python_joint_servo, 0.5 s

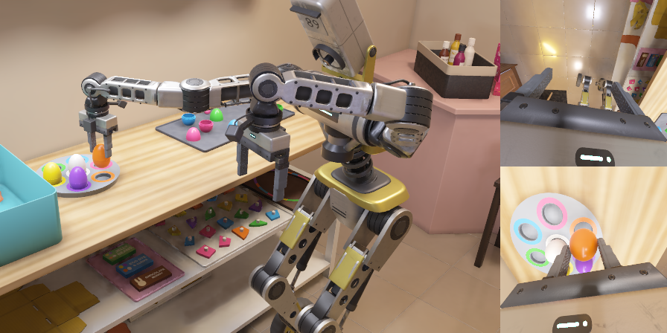R joints 88 6 87 41 94 91 110, 551 -475 108, 0 0 -100, -38 92 0, 51. L joints 131 34 -117 72 -58 99 -148, 499 235 328, 0 0 -100, 0 -100 0, 110. Torso joints 328. Base. Camera 1123 1014 882, -54 -70 -46, -81 59 5
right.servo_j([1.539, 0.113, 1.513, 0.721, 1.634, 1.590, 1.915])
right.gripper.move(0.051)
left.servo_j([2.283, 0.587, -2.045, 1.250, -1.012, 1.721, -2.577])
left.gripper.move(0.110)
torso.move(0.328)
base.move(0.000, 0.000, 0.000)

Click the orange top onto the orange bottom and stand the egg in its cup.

right.servo_j([1.458, 0.127, 1.550, 0.691, 1.666, 1.508, 1.930])
right.gripper.move(0.045)
